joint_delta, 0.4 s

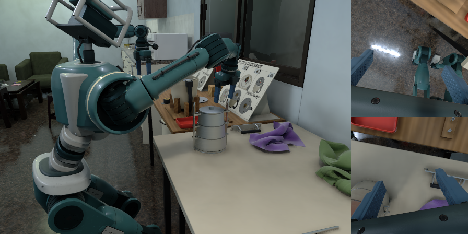R joints 119 16 -121 64 -46 76 121, 567 -77 162, 2 21 -98, 99 12 4, 81. L joints -14 126 33 111 127 -90 36, 366 312 234, 0 0 -100, 0 -100 0, 110. Torso joints 255. Base. Camera -186 -929 455, 48 81 -32, 86 -52 -1

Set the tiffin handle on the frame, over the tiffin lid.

R409552499388524452495526 B500500500
